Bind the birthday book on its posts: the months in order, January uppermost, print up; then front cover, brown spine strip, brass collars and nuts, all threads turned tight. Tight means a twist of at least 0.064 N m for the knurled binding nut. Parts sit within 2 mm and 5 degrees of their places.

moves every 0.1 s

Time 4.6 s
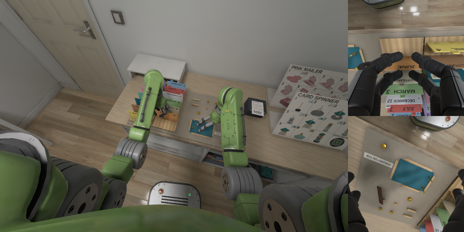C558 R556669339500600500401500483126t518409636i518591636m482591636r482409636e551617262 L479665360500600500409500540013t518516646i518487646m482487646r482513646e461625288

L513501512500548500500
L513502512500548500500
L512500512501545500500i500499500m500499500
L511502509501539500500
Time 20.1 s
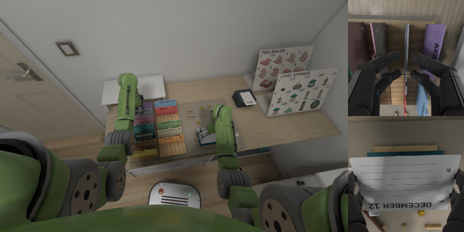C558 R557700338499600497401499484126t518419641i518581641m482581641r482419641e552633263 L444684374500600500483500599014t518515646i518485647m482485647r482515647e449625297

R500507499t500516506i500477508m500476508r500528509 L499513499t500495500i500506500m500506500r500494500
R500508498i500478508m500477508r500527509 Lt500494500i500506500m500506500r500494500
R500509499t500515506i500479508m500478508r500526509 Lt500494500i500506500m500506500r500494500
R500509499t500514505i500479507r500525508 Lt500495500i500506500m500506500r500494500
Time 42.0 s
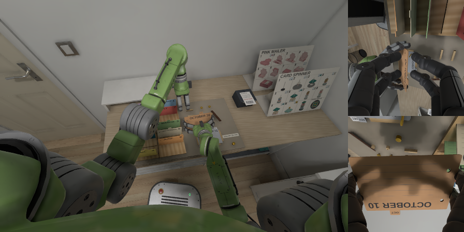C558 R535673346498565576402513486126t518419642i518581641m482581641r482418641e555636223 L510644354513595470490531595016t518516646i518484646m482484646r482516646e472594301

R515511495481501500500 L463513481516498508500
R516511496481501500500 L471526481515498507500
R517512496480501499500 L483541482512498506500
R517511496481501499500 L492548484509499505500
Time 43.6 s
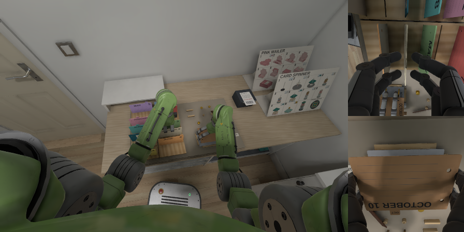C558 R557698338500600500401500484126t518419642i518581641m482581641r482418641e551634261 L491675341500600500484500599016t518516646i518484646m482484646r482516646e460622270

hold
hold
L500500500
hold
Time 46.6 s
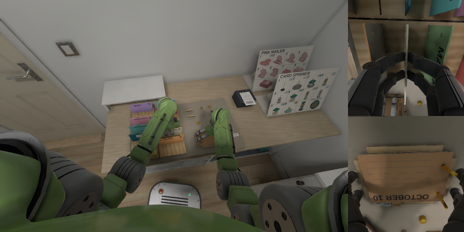C558 R557706338500600499401499484126t518413637i518587637m482587637r482412637e552635262 L491688341500600500483500599000t518506645i518493646m482493646r482505646e460626270

Ri500503499m500503499r500497499
Rt500498499i500502499m500502499r500498499
R500498499i500501499m500501499 L500498500
R500491499i500501499 L500490500
R500480499 L501479500
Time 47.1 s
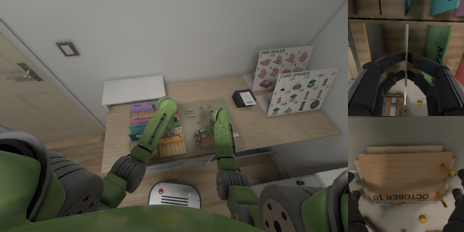C558 R557704338500600499401499484126t518410636i518590636m482590636r482410636e552635262 L491687341500600500484500599000t518506645i518493646m482493646r482505646e460625270

R498466498503500500500t500499500 L509465501
R496457496507500500500 L519456503
R495461493512499500500 L530453506
R494470492516499500500 L537456508499500499500
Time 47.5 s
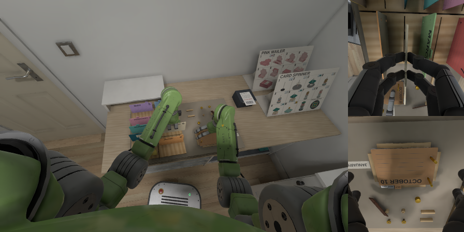C558 R556690337500600509401501483126t518409636i518591636m482590636r482409636e551634255 L498671343500600501483499599000t518506645i518493646m482493646r482505646e464619274

R492478491519499500500 L541461510495501498500
R492479492520499500500 L540466511491502496500
R491480492519499500500 L534476512487502494500
R489480493519499500500 L527486511484502493500
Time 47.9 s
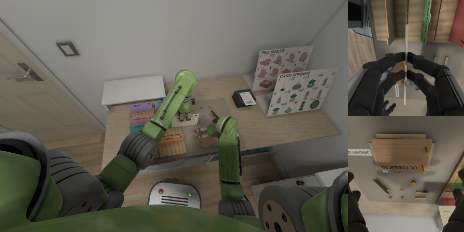C558 R552681335500594534402506483126t518409636i518591636m482590636r482409636e550636238 L514657347504599489486511598000t518506645i518493646m482493646r482505646e473606288

R485480495519499501500 L521494510482502492500
R483479497520499501500 L518497509482502491500
R480479498520499501500 L516498508483502491500
R478479500520499500500e505497480 L515499507484502492500e511485537
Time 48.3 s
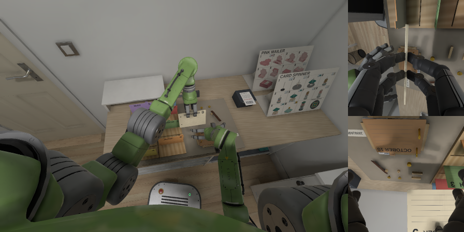C558 R546672334499581558402510484126t518409636i518591636m482590636r482409636e551635222 L523655350514592464491537592000t518506645i518493646m482493646r482505646e479596304

R476479502520499500500e514494476 L511499506487502493500e508489530
R473479504520499501500e518495480 L507499504492501495500e505494520
R471478504520499501500e511495490 L504498502497500497500e502497510
R471480504518499501500e512498495 L501500499499500499500e501501503
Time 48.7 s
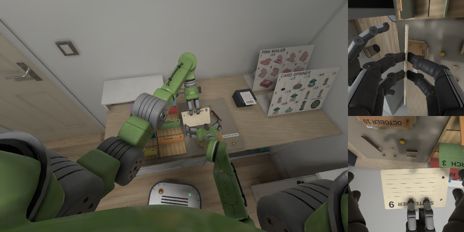C558 R536662337498563578402514486126t518409636i518591636m482590636r482409636e558632214 L527654352519585451496550586000t518506645i518493646m482493646r482505646e481592313

R477484503515499500500
R484490502510499500500
R492495501
R497497501502500500500 Lm500531480r500470481
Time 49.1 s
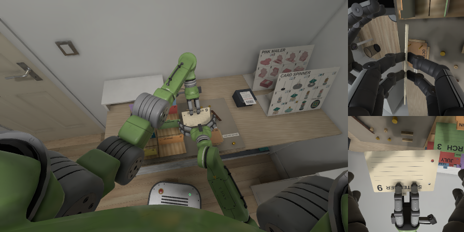C558 R529656339496551586402515487126t518409636i518591636m482590636r482409636e563632215 L527654352519585451496550586000t518506645i518493646m482493646r482505646e481592313

L499499499
R499500499
hold
hold
hold
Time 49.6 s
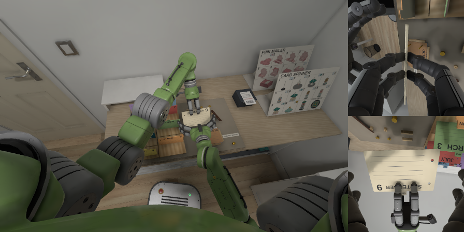C558 R529656339497550586402515487126t518409636i518591636m482590636r482409636e563632215 L527654352519585451496550586000t518506645i518494646m482493646r482505646e481592313

L499498498
R499500498
hold
hold
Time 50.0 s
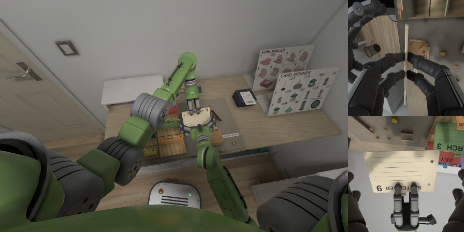C558 R529657338497550586402515487126t518409636i518591636m482590636r482409636e563632215 L527654352519585451496550586000t518506645i518494646m482493646r482505646e481592313

R499499499
hold
R500501502
R501503507
R501507515
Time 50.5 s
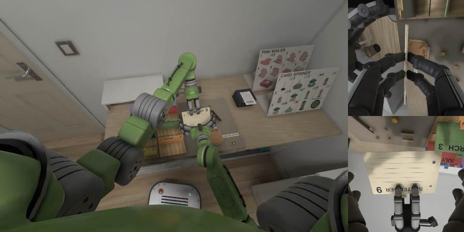C558 R529658340497550586402515487126t518409636i518591636m482590636r482409636e562632215 L527654352519585451496550586000t518506645i518494646m482493646r482505646e481592313

R502512523499500500500
R502514524
R502510519
R501505511
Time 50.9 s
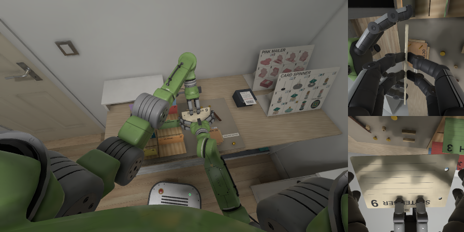C558 R530663349497551586402515487126t518409636i518591636m482590636r482409636e557635222 L527654352519585451496550586000t518506645i518494646m482493646r482505646e481592313

hold
hold
hold
Rt500507505i500495504m500495504r500506504
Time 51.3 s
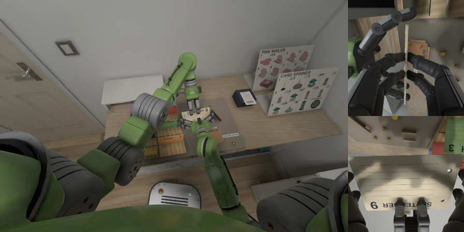C558 R530663350497551586402515487126t518409636i518591636m482590636r482410636e557636223 L527654352519585451496550586000t518506645i518494646m482493646r482505646e481592313

R499500500t500512509i500490508m500489508r500511508
Rt500511508i500488508m500488508r500512508
Rt500503501i500495502m500495502r500505502
Rt500511503i500483506m500482506r500516506
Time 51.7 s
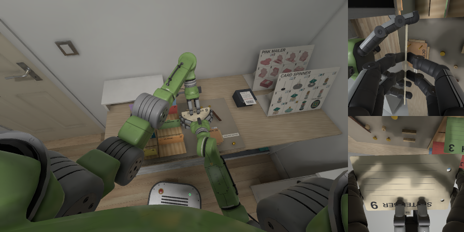C558 R530663350497551586402515487126t518417642i518584640m482584640r482416641e557636223 L527654352519585451496550586000t518506645i518494646m482493646r482505646e481592313

Rt500521506i500469509m500468509r500531509
Rt500524508i500463510m500463510r500538510 Lr500471482
Rt500523507
Ri500465509
hold
Rm500464509
hold
Lt500490495i500517492m500517492r500484493
Lt500501500i500501500m500501500r500499500
Li500499500m500499500r500501500
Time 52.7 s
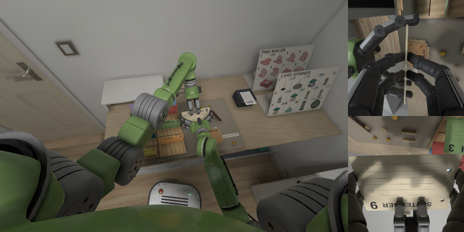C558 R530663350497551586402515487126t518420642i518581641m482581641r482419641e557636223 L527654352520585451496550586000t518508646i518493646m482492646r482507647e481592313

Lt500501499i500499499m500499499r500501499
Lt500501499i500498499m500498499r500501499
Lt500502500i500498500m500498500r500502500
Lt500507501i500494501m500494501r500507500
Lt500507501i500494501m500494501r500508500
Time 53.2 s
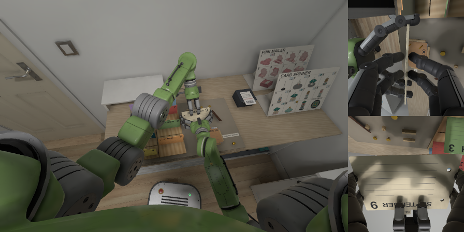C558 R530663350497551586402515487126t518420642i518581641m482581641r482419641e557636223 L527654352520585451496550586009t518513646i518488646m482488646r482512646e481592313

Lt500504501r500505501
L499499499i500497500
Re500499501 Le500504500
Lm500499500
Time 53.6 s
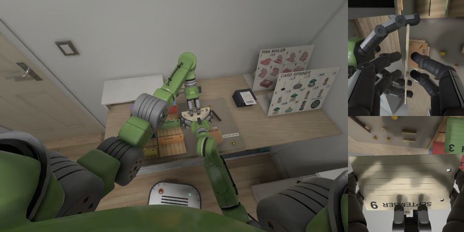C558 R530663350497551586402515487126t518420642i518581641m482581641r482419641e557636223 L527654352519585451496550586015t518515647i518484646m482485647r482516647e481592313

R500501498 L498496501t500501500
R500503497 L497489505
R501507495499500500500 L491479509501500501500
R502510492 L483470512504500502500
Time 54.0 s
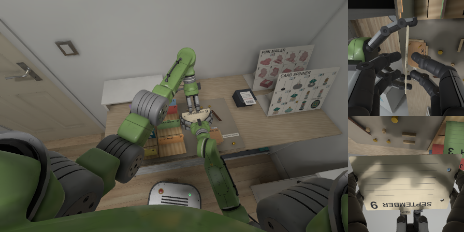C558 R531665349497552585402515487126t518420642i518581641m482581641r482419641e557635222 L524648355519586452496549587016t518516647i518484646m482484647r482516647e481589314

R506513491496500500500 L473475507508499503500
R510513492490501500500 L462488495513498505500
R513512493484501500500e491503510 L453503486514498506500e485510476
R514511494481501500500e493502509 L449512486512499506500e474527462
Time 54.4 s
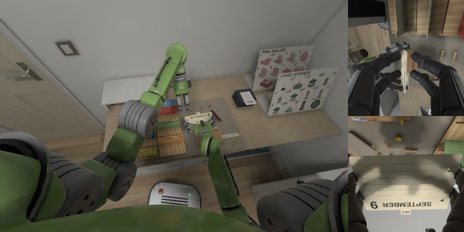C558 R535671346497564576402513486126t518420642i518581641m482581641r482419641e555635222 L509644354514594468491534594016t518516647i518484646m482484647r482516647e473589304

R515512495481501499500e490502521 L448518490510499505500e475528467
R516513496480501499500e491501524 L448522492509499504500e476523469
R516512496480501499500e492500527 L449522494508499504500e478516472
R516512495481501500500e494499528 L450522493508499505500e480521472
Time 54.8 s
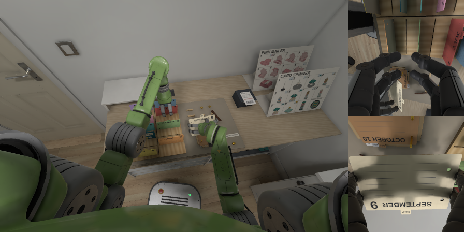C558 R542677344498583556402509483126t518420642i518581641m482581641r482419641e552636231 L488654352509598480488521597016t518516647i518484646m482484647r482516647e463600291

R516512495481501500500 L450522492508499505500e482525473
R516512495481501500500e498499520 L450522492508499504500e483528473
R516511495481501499500e498496534 L450521493508499504500
R515513495480501499500e500496535 L450521493508499504500e492515486
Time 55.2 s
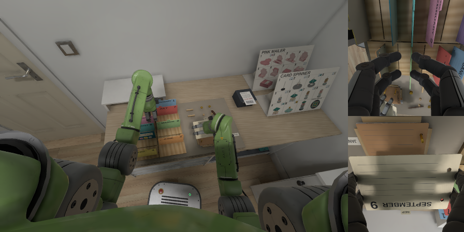C558 R549682341499594533402505482126t518420642i518581641m482581641r482419641e550635243 L468662350504600492485509599016t518516647i518484646m482484647r482516647e456610280

R515513496480501499500 L452523493508499504500
R516515496480502499500 L454525494507499504500
R515519496482501500500 L462524495505499503500
R513524496485501500500t500524507m500465509r500535509 L473517497
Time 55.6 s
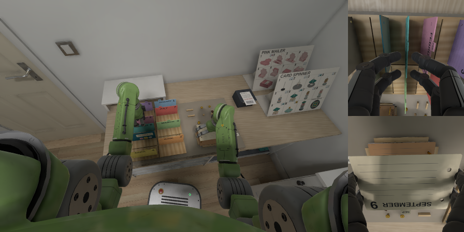C558 R555690339499600507401500483126t518420642i518581641m482581641r482419641e551633256 L450672348500600500484500599016t518516647i518484646m482484647r482516647e452617271

R509524496489500500500 L485511498
R505518497e501499510 Le499511501
R502511498
hold
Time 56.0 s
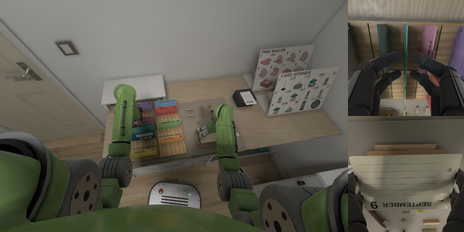C558 R557697338499600500401499483126t518420642i518582641m482581641r482419641e552632261 L447674347500600500484500599016t518516647i518484646m482484647r482516647e451620270

hold
hold
hold
hold
hold
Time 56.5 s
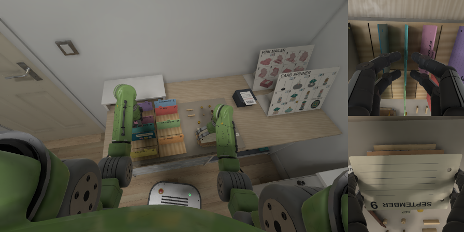C558 R557697338499600500401500483126t518420642i518582641m482581641r482419641e552632261 L448674348500600500484500599016t518516647i518484646m482484647r482516647e451620271

R500499500 L501500499
hold
hold
hold
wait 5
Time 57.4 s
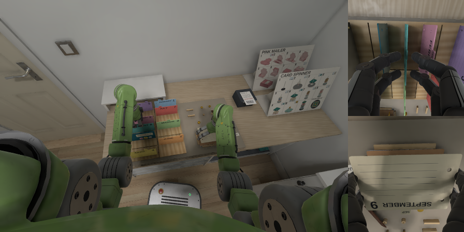C558 R557697338500600500401500483126t518420642i518582641m482581641r482419641e552632261 L448674348500600500484500599016t518516647i518484646m482484647r482516647e451620271

R501504499499501499500 L500505499
R501509499498501499500t500522507i500469509m500469509r500530509 L500511499
R501510499t500518506i500474508m500474508r500525508 L500521499
R500508499t500516506i500478508m500478508r500521508 L500527500t500497500i500502500m500503500r500496499
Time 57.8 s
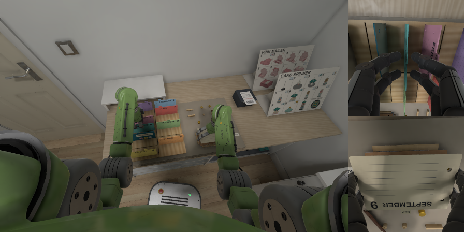C558 R557700338500600498401500484126t518420642i518582641m482582641r482419641e552633262 L448680348500600500484500599016t518516647i518484646m482484647r482516647e451622271

R500508499t500514505i500481507m500481507r500518507 L500525500t500495500i500504500m500505500r500494499
R500508499t500512505i500483507m500482507r500516506 L500516499t500495500i500504500m500505500r500494500
R500508499t500512505i500484506m500484507r500515506 L500507499t500495500i500505500m500505500r500495500
R500508499t500509504i500488505m500488505r500512505 L500502499t500495500i500505500m500505500r500495500
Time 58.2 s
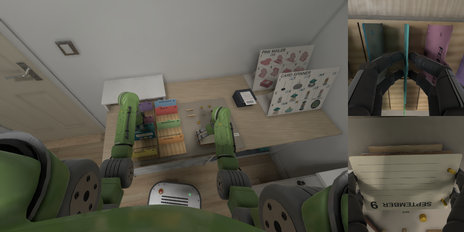C558 R557703338500600498401500484126t518419642i518583641m482583641r482418641e552633262 L448686348500600500484500599005t518510647i518489646m482490647r482509647e451624270

R500505499t500503501i500496502m500496502r500504502 Lt500495500i500505500m500505500r500495500
Rt500500499i500499500m500499500r500499500 Lt500495500i500505500m500505500r500496500
Rt500499499i500501499m500500499r500499499 Lt500499499i500501499m500502499r500498499
Rt500498499i500501499m500501499r500499499 Lt500491495i500513493m500515492r500486493
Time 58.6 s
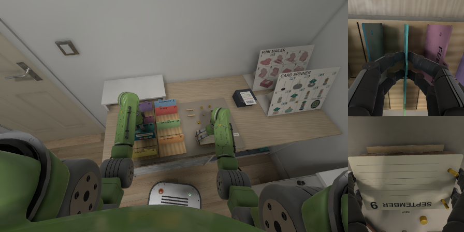C558 R557705338500600498401500484126t518417640i518585639m482584639r482415640e552634263 L448686348500600500484500599000t518507647i518491647m482492647r482507647e451625270

Rt500498499i500502499m500502499r500499499 Lt500483490i500525486m500526485r500475485
Rt500493496i500505497m500506497r500495497 Lt500478486i500531480m500533478r500468478
Rt500493495i500506496m500506496r500494496 Lt500478487i500530481m500532479
Ri500504497m500504497r500496497 Lt500479488r500469480
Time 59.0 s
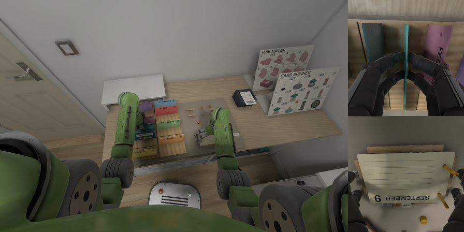C558 R557704338500600499401500484126t518410636i518590636m482590636r482411636e552634263 L448687348500600500484500599000t518505645i518493645m482493646r482505646e451625270

Rt500498499i500502499m500501499
Rm500501500r500499500
Rr500499500
R500498499 L500498499
R500490499 L500490499
R500480499 L501480498
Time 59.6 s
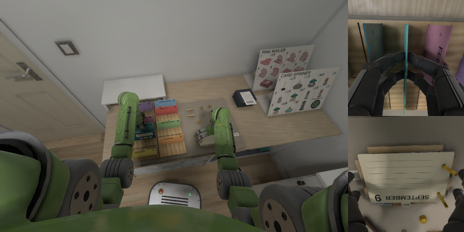C558 R557703338500600498401500484126t518409636i518591636m482591636r482409636e552634262 L448685348500600500484500599000t518505645i518493645m482493646r482505646e451624270

R499466498503499500500 L505467492
R497457496507499500500 L511459485
R495461493513499501500 L522456486
R493470491517499501500 L533460491
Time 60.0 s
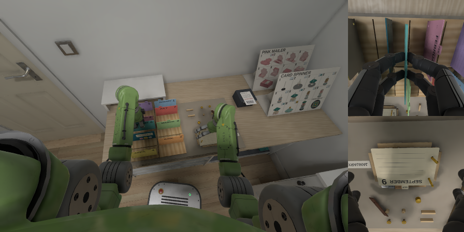C558 R556688337500600508401501483126t518409636i518591636m482591636r482409636e551632255 L452670344500600501484499599000t518505645i518493645m482493646r482505646e452619266

R493477491518500500500 L541465499
R492479492519500500500 L545468504498500499500
R491481493519499500500 L549473507496501498500
R489481494519499500500 L551479507494501497500
